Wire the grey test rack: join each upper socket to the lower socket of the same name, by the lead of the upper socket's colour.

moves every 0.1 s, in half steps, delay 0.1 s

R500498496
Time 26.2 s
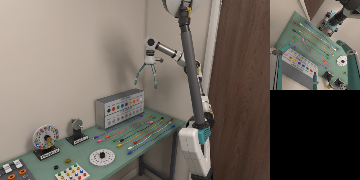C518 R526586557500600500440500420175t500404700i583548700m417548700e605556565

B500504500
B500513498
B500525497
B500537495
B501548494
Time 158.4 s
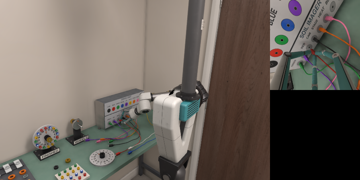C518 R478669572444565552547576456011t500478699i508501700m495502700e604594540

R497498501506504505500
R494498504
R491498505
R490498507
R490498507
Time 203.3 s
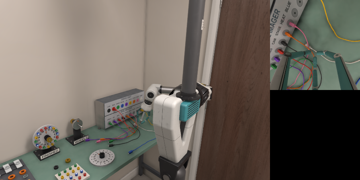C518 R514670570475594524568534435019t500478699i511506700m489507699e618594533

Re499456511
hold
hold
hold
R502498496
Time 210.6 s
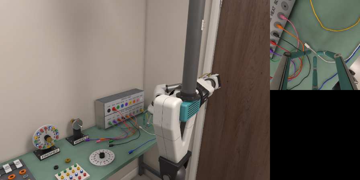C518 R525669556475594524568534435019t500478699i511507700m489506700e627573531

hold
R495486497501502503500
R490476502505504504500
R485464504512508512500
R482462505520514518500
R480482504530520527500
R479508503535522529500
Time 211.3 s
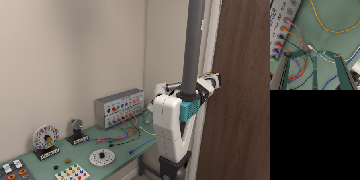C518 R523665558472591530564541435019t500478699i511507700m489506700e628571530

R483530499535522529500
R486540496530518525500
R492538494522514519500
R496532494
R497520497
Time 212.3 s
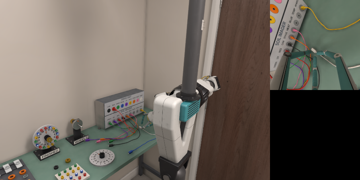C518 R519672560461574555543567439019t500478699i511507700m489506699e627578531

hold
hold
R495508506500496500500
R491520516501494498500
R489528519501494498500
R488530517
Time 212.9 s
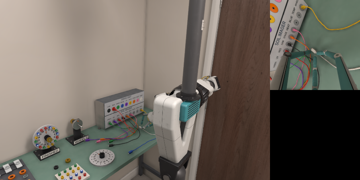C518 R519673561461574554544567440019t500478699i511507700m489506700e626578531

R490526513500498500500
R491518509
R493510506
hold
Rm499502500
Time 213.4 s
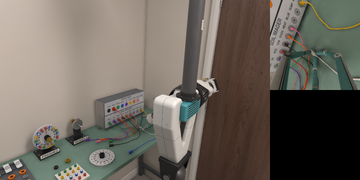C518 R517678564460574553545567441018t500478699i511506699m489506699e625582532

Ri501503500m498503501
Ri501504501m497504502
Ri501506501m496505502
Ri490499500m507499501
Ri490499500m508498500
Ri490499499m508498500
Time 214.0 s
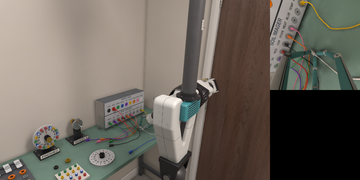C518 R516678564460574553545567441015t500478699i508505699m491505700e625582532

R501500498i488497497m512497497
Ri485496495m515496495
Ri485495494m516497494
hold
hold
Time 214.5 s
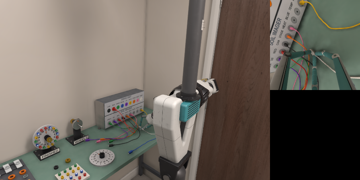C518 R517679564460574553545567441012t500478699i507502700m492502700e625583532

hold
hold
R501478498i493499496m509499496
R503458503500498500500i490499494m513499493
R510434522500496500500i487499493m516500493
R520420542500494500500i482498492m519499492
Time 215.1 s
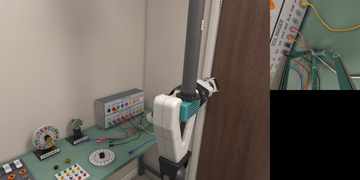C518 R517675565460574553545567441012t500478699i508503698m493502698e625581532

R537420578500488500500i478496492m522499492
R550432611500484500500i478498494m524498492
R556452638500482500500
R550470655499482502500
R523490665501482503500
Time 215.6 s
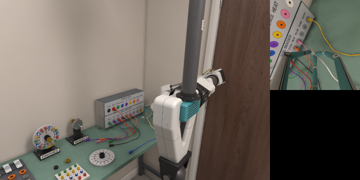C518 R526663586455576548552565445012t500478699i508504699m494503699e632564527

R497506664503482503500
R472520637
R461526605502492501500
R459524569502496501500
R466518541
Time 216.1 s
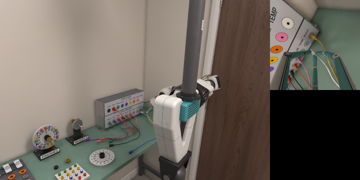C518 R522666611451575544556566449012t500478699i508504699m494503699e627576531

R477510520
hold
hold
hold
hold
hold
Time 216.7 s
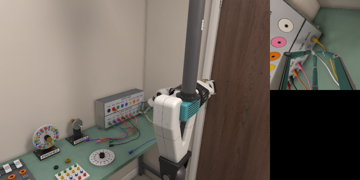C518 R519668616451575544556566450012t500478699i508504699m494503699e623584533

hold
hold
hold
R498496495
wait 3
R498496495506504505500
R495496496509506509500
R494496495509506509500
R493496497
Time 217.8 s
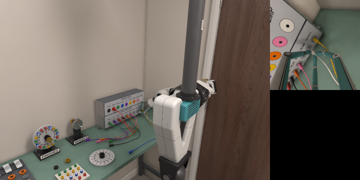C518 R518668616449572548552570451012t500478699i508504699m494503699e623584532

R492496498
R493496501
R492496503
R492496503
R489496506502500501500
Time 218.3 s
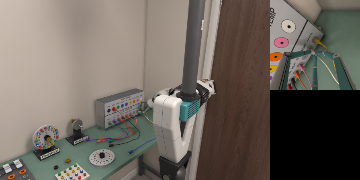C518 R517668617449571549551571452012t500478699i508504699m494503699e623585533

R486496507503500503500
R485496509
R482494511503500503500
R481494513i490492495m505493497
R482492511i486487493m507489496
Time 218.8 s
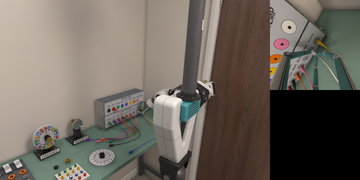C518 R515668619448570549551572452016t500478699i508508700m494507699e621588533

R482490511i482482490m510484493
R482492511i483481490m516481491
R482492510m517484491
Rm518486492
hold
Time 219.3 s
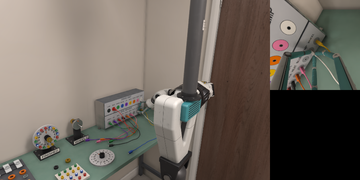C518 R515669619449570549551571452012t500478699i507502698m492502698e620589533

hold
R488490503
R494490495
R500490491
R502490490
hold
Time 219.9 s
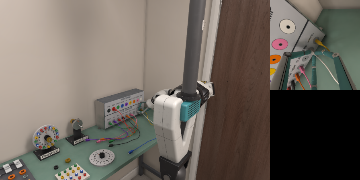C518 R515669618448570549551572452012t500478699i508498698m493497698e621587533

R498488495
Ri493508500m505508500
R495488496i488513500m509513500
Ri486513500m511514499
Ri482509497m516511497
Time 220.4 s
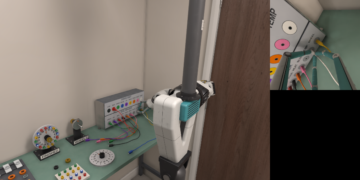C518 R515668619447569550550573453015t500478699i507507701m492507700e622586533

Ri478502493m520503493
Ri491504495m508505495
Ri499503496m502504496
Ri506502497m497503497
Ri508499497m495498498
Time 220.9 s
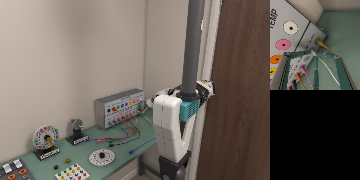C518 R515668619447569550550573453019t500478699i508510699m492511698e622587533

Ri509495499m493493500
Ri502496501m497495502
Ri498498502m501498502
Ri496500502
Ri497500501
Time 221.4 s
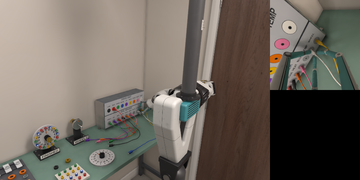C518 R516668618448569550550572453021t500478699i514507699m487506699e622586533

hold
hold
R508488486
R521478474500502500500
R536468459500508500500
R548462447500516500500
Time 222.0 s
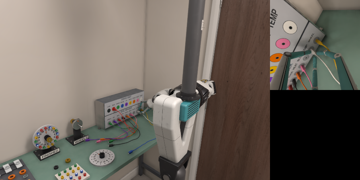C518 R517667617448569550550572452019t500478699i511507699m488506699e624582532

R553466438500528500500
R555470437500538500500
R559476435500548500500
R567476432502560501500
R575480427502570501500
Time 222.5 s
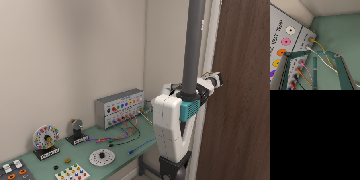C518 R529661606460569560538572442019t500478699i511507699m489506699e630567529

R579482424504576502500
R584488422504578502500
R584496422504580500500
R586502423503580499500
R583508424503580499500
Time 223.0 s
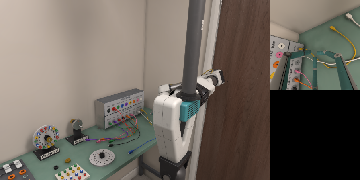C518 R547659592494568573505574432019t500478699i511507699m489506699e630569529

R583512424501578498500
R583516426501578498500
R581520429501572498500
R574524435501564498500
R566530442501550498500
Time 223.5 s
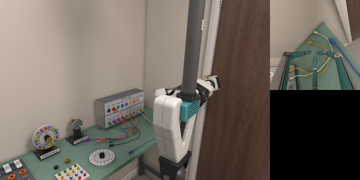C518 R565662579528567568474574438019t500478699i511507699m489506699e626578531

R558536450501534498500
R547538460501520498500
R532536473
R518528484
hold
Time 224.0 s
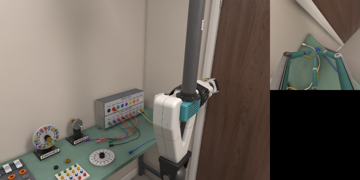C518 R577670569544566560460575447019t500478699i511507699m489506699e625582531

R503506495
hold
hold
R499498497
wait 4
R501498498
hold
hold
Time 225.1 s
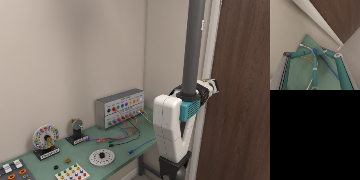C518 R578672569544567560460575447019t500478699i511507699m489506699e625583531

R499498497
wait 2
R506510507500502500500
R511522514497504501500
R514532517
R513532515
R510526511
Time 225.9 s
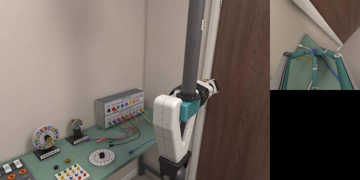C518 R579675571545567559459574447019t500478699i511507699m489506699e625583531

R508516510
R506508507
hold
Rm500501501
Ri501502502m499502502
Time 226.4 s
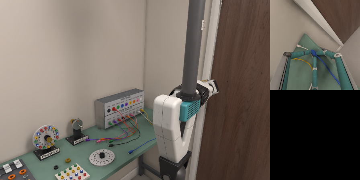C518 R581678573545567558459574446018t500478699i511506699m489505699e625584531

Ri501504502m499504502
Ri502505502m498505502
Ri491499500m509499500
Ri489498499m511498499
Ri488497497m513498497
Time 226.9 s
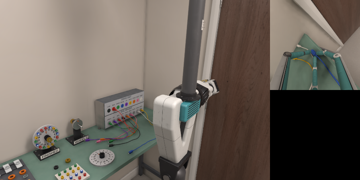C518 R581678573545567558459574446015t500478699i509505700m491505700e625584531

Ri485495494m516496494
R502500496i484496494m516497494
Rm517497494
hold
hold
hold
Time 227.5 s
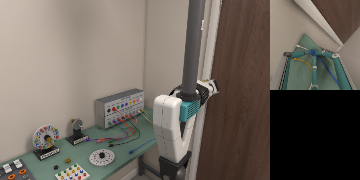C518 R581679573545567558459574446012t500478699i507503700m493503700e625584531

hold
R496480498i492498496m508498496
R491462500i488497494m512498494
R477440507502494501500i486498493m513498493
R462430511502486501500i482498492m517498492
R445434514501470498500i478497491m521498491
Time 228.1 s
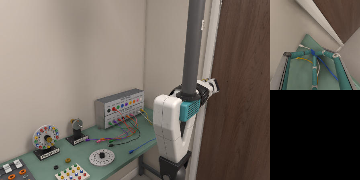C518 R578672574543567560460574446012t500478699i507502698m493502698e626581531

R434444518501456498500i476498491m524498491
R426454521503444499500
R423464524502438501500
R420474525502434501500i494499500m506499500
R418480526502432501500i491498499m510498499
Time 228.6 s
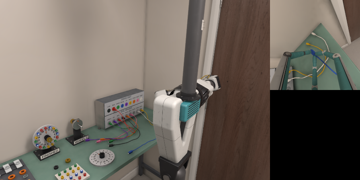C518 R562663580520567572482574436012t500478699i507503698m492503698e628574530

R417486528502432501500i487497498m514497498
R416488530502432501500i483495495m519496495
R417492532502432501500i479495492m522495492
R417494537502432501500i477495490m524496490
R420498540500434500500
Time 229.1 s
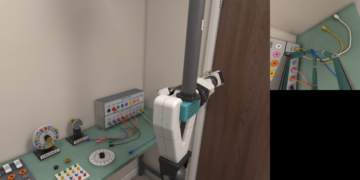C518 R545662586489566574510575434011t500478699i508502701m494502701e630568529

R419502542500434500500
R422506546500432500500
R423508548501434503500
R424510551501440503500
R424512555503450503500
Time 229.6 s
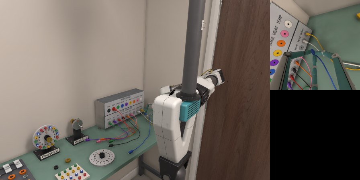C518 R527664595458567561539574445011t500478699i507502700m494502700e630566529

R426516556503464503500
R431518554
R445516543e467576515
R459514532
R475508517
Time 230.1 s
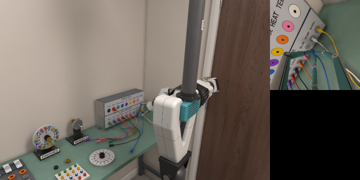C518 R512668606446566552547575454011t500478699i507502700m494501700e625582532

hold
hold
hold
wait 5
R499496493
hold
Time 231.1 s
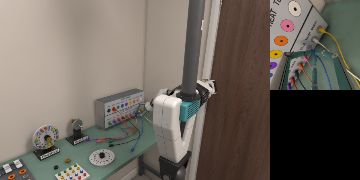C518 R511669607446566553547575454011t500478699i507502700m494501700e623584532

hold
R501496494
hold
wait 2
R501498498505498504500
R500500500507496508500
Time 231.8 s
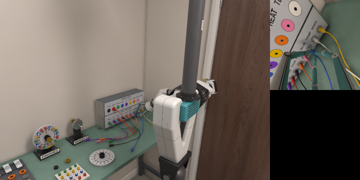C518 R511668606446566553547575454011t500478699i507502700m494501700e623584532

R497500501507496508500
R495498502
R492498503
R491496505
R489496506
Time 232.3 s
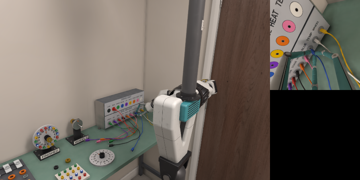C518 R510668608443562554545579458011t500478699i507502700m494501700e624584532

R485496509
R484496510
R481494513i491499495m506500495
R481494513i488498494
R482494511i486496493m508496494
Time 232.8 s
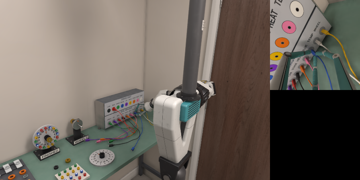C518 R508669610443562554546578458014t500478699i507505699m492506699e622587533

R484494510i482490492m515491493
R484492510i483485492m518487493
Ri486482493m516487494
hold
hold
